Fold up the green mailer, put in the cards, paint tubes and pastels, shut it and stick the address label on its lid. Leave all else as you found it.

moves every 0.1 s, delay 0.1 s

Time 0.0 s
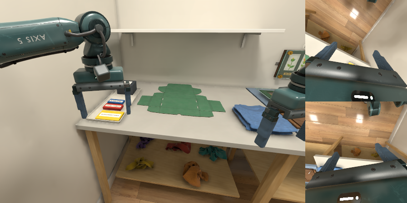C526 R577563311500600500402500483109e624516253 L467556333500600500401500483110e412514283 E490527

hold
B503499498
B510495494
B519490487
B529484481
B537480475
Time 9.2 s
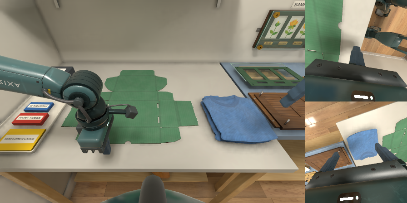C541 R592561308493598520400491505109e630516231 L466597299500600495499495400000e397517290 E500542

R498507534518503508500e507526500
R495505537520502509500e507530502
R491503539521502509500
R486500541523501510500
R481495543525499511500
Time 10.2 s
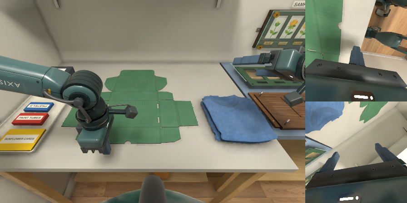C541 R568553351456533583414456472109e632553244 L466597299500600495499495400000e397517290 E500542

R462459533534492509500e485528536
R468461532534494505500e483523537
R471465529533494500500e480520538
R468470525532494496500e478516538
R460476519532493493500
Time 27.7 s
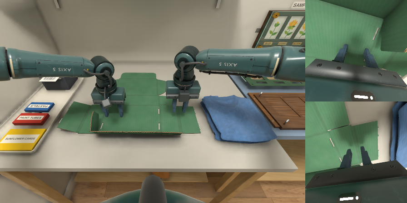C541 R528602343502600500600498499022e588533302 L460609346500600501400500502050e406529300 E500542

R538508496
R536514496500501499500
R531520496500501499500
R518520498
R503516501
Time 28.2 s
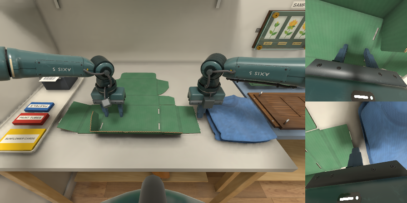C541 R549609339505600500600495498000e603536293 L460609347500600501400500502050e406529300 E500542

R491508502
R485503502
R487502502
hold
hold
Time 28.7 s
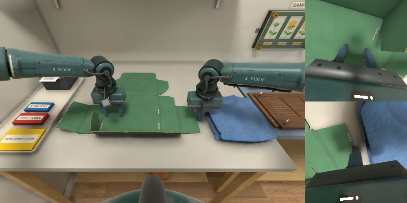C541 R546611339506600500600494498000e600537295 L460609347500600501400500502050e406529300 E500542

R493496501
R494490501500499504500
R491483501500499506500
R487480501500500507500
R482477501500500508500
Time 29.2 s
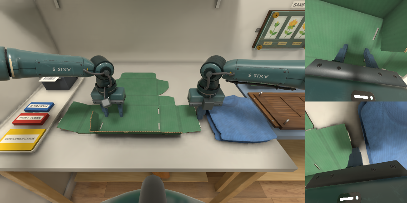C541 R546606339503600500600497498000e602535294 L460609346500600501400500502050e406529300 E500542

R476477501500499511500
R471481501500499512500
R472487503499499510500
R491498509499500499500
R512507518500500488500
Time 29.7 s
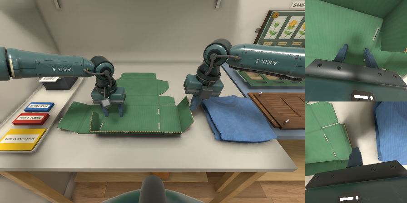C541 R536595340488599500599512499000e601533295 L460609347500600501400500502050e406529300 E500542

R522510523500500482500e479491512
R521509523499500482500
R509507528
R495508533500500499500
R487509535501500502500
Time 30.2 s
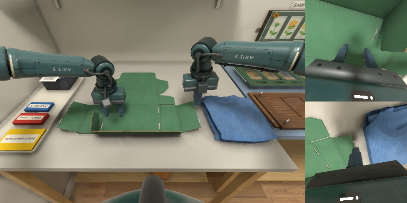C541 R543599352512599499599488499000e588532302 L460609347500600501400500501050e406529300 E500542

R484511533501500503500
R475520527500500504500
R468529519500500504500
R476527510501500503500
R488519504
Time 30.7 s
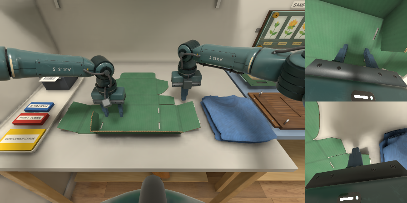C541 R531608365506600500600494499000e573541307 L460609347500600501400500501050e407529300 E500542

R490510502
R486502502
R488501502
hold
hold
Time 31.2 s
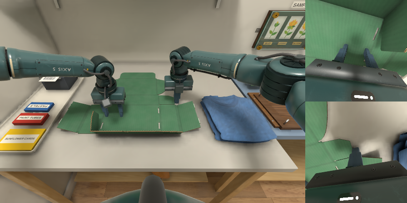C541 R527611366506600500600494498000e569542308 L460609347500600501400500501050e406529300 E500542

R494496503500499502500
R494490504500498504500
R492484504500499505500
R488481503500500506500
R482477502500500510500
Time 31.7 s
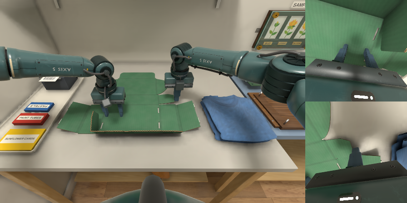C541 R526606367503600500600497499000e570539308 L460609347500600501400500500050e406529300 E500542

R475476501500499513500
R467481501500499513500
R463489501500499511500
R461499502499500507500
R463508502
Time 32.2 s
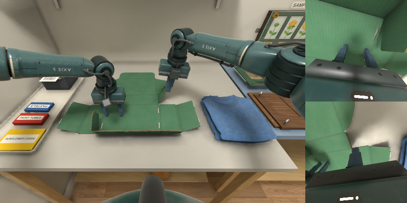C541 R512594367483599501599517500000e567537309 L460609347500600501400500500050e406529301 E500542

R467518502
R471520502
R477524502
R484527502
R491523502
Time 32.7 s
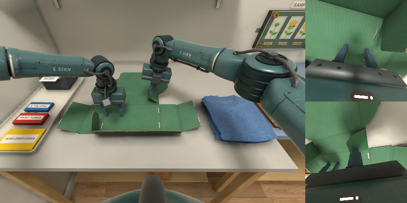C541 R497602367483598500598517500000e555542309 L460609347500600501400500500050e407529300 E500542

R497515502
R499511502
R501507500
R512489493
R525471484
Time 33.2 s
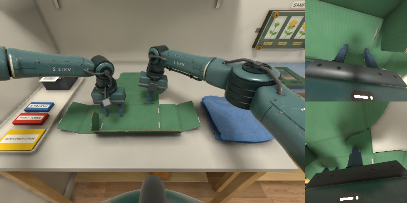C541 R496609366482598500598518500000e556544309 L460609347500600501400500500050e407529300 E500542

R537473478500500498500
R542488474499500497500e554483491
R542497471499500496500e549485488
R540499468499500496500e546489485
R536501463499500496500
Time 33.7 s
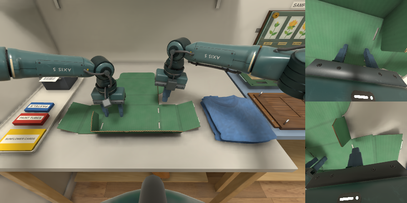C541 R516599352487599501599513500000e584535304 L460609347500600501400500500050e406529300 E500542

R531502458498500496500
R525504454498500496500
R520506452499500496500
R514508451499500496500
R508509450499500495500
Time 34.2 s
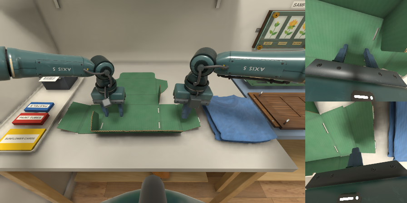C541 R530600328494600501600506500000e602533294 L460609347500600501400500500050e406529300 E500542

R502511449499500495500
R495512453498500496500e498498501
R473513474
R454511498499500499500
R464508509
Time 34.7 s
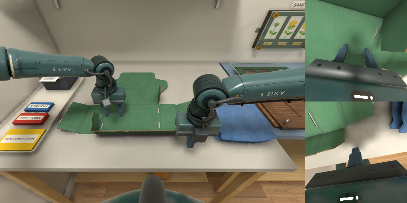C541 R527605307500600501600500499000e599533296 L460609347500600501400500500050e406529300 E500542

R485503515
R500502527
R504503539500500501500
R497504546500500502500
R486504545500500504500
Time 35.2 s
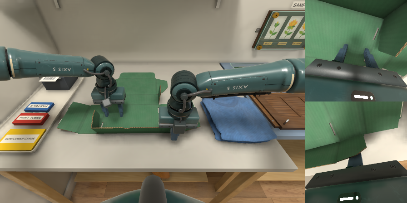C541 R518607320500600500600500499000e589536302 L460609347500600501400500500050e406529300 E500542

R473504536500500506500
R464504525501500507500e473504510
R463504509501500507500e477505508
R466502497500500506500e484507505
R472503485500500505500e489504503
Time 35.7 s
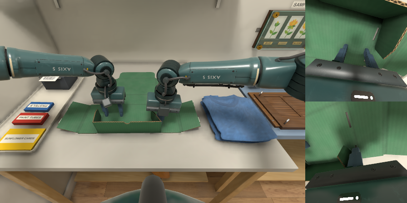C541 R504609332490599500599510500000e579539306 L460609347500600501400500500050e407529300 E500542

R480504478500500503500
R490503487
R498501501 L500518499
R505500520
R510496539499499499540
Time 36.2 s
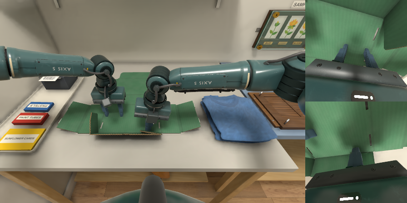C541 R495609326485599501599515500000e575539307 L460608347500600501400500501050e406529300 E500542

R514490544500492492540
R515483540501484485540
R511476526502474488540
R508472514502466495540
R508472511501463499540
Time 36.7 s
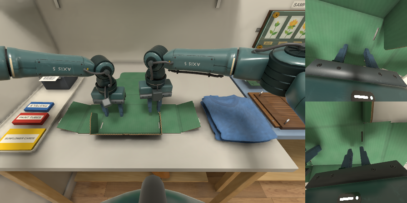C541 R502599345500600500595500530031e567534308 L460608347500600501400500501050e407529300 E500542

R507474513501463500540
R507478517501462499540
R507483522501462499540
R507490527501462499540
R506499530501462499538
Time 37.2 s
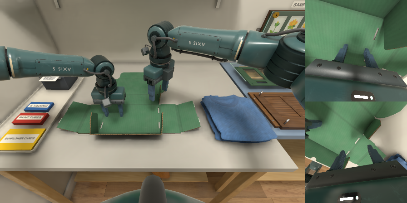C541 R506587353500600501559499581071e566531308 L460608347500600501400500501050e407529300 E500542

R505507531500462499500
R503511529500465500500
R502509518501478500500
R500505507
hold
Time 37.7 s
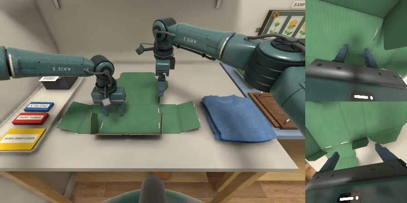C541 R508589366500600502501498600109e558534309 L460608347500600501400500501050e407529300 E500542

R500502502500500500500
hold
R500506502
R499527501
R499546499 L500519499
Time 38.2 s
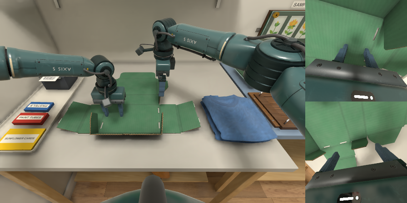C541 R508591366500600503500497600109e558536309 L460608347500600501400500501050e407529300 E500542

R500533493498499500500
R500509488
R499493487498500500500
R499488484496500500500
R498485481493500500500
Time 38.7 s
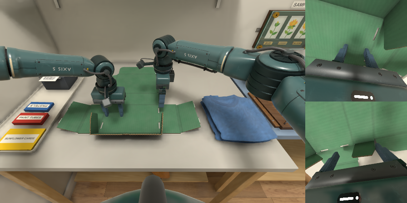C541 R508600362500600501500499600109e562539309 L460608347500600501400500501050e406529300 E500542

R499483477491500500500
R498485472489499499500e504490499 L499519500
R498488468487499499500e504492499
R499494467488500500500
R500501467489500500500
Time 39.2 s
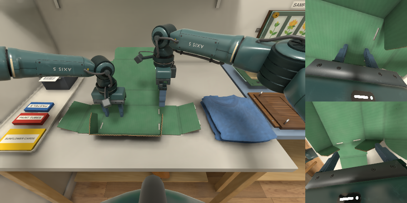C541 R508589348500599487500513599109e567534308 L460609347500600501400500502049e407529300 E500542

R500506469490499500500
R500510474492500500500
R500512483500500499500
R500513491507500499500
R500510500506500500500
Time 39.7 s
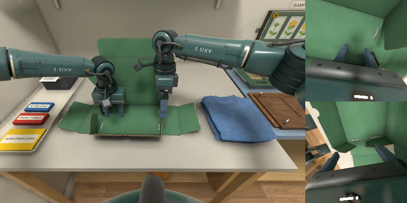C541 R508591335500598481500519598109e572535308 L460609347500600501400500502049e407529301 E500542

R500506506501500500485
R500507509500500500500
R500508510501500500473
R500509509505500499500
R500510509509500499477
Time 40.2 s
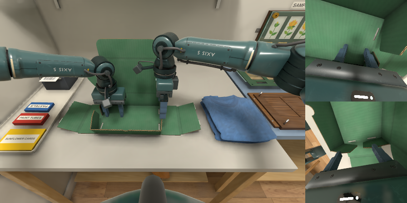C541 R508593338499599490500510599083e574535307 L460609347500600501400500502049e407529301 E500542

R500511506507500500500
R500511504504500500500
hold
hold
hold
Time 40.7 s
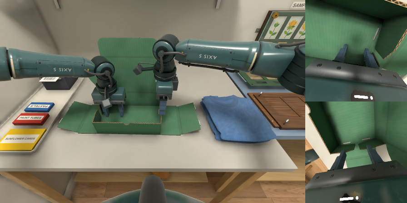C541 R508594340499600500500500600063e575534307 L460609347500600501400500502049e407529301 E500542

R500510500497501499496
R500510499495502499500
R500510499494502500500
R500510499494502500500
hold
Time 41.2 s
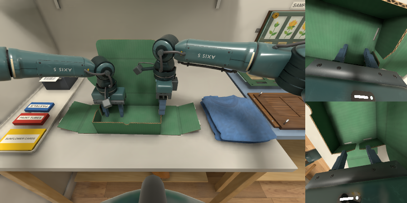C541 R508594340499600495502505600058e575535307 L460609347500600501400500502049e407529301 E500542

hold
R501510501 L499495500499499500460
R501510501499500499500 L497471500499499499460
L493451500501500496460
R501510501500500499500 L485450498502500493462
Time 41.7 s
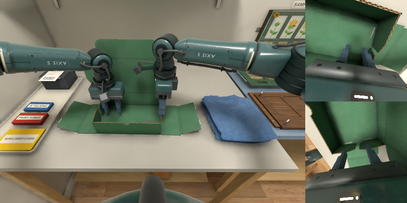C541 R508594339499600494502506600058e574535307 L459597345502600501400502502029e403525297 E500542

L474457498502499492500
R501510500 L464465499502499492500
L457474500503500492500e466499468
L452482500503500492500e467503466
L450490501502499492500e471509469
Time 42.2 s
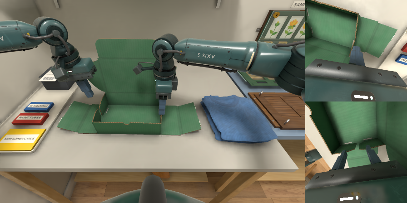C541 R508594339500600495502505600058e575535307 L442580344516598506401516502000e388522284 E500542

L449497502502499492500e475512471
L449508503502500492500
L451516504502500492500
L458527505502499492500
L467535505503499492500
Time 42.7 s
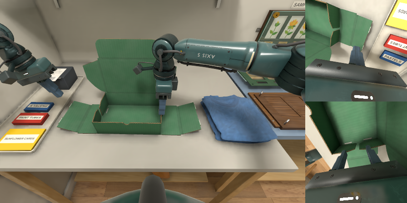C541 R508594339500600495502505600058e575535307 L412584346533594511406533502000e374531268 E500542

L480532504502499495500
L492524503501499497500
L499519503501500497500
L499519503501500497500e499514501
Re499505501 L499519503501500497500e499525499
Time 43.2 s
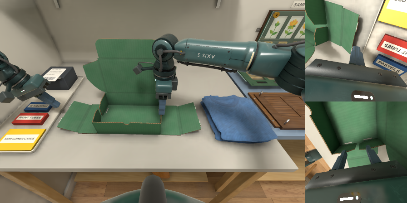C541 R508594339500600495502505600058e574535307 L407597347541590514409541502000e372538266 E500542

Re499505501 L500521502e499528498
L503524500e500518498
L510521500e501509500
L518511501500500500500
L520499501
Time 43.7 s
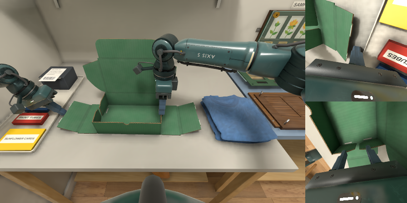C541 R508594339500600495502505600058e575535307 L411607347542590514409542503000e373547267 E500542

L515489500
L514481500
L515478501
L516476501
L520474501
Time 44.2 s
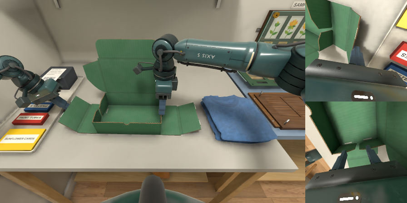C541 R508594339500600495502505600058e575535307 L418598347542590515409542503000e373545267 E500542

L525475501500500500515
L530478501
L534483500500500499530
L537488500
Re498505501 L536495500500500500527e509495514
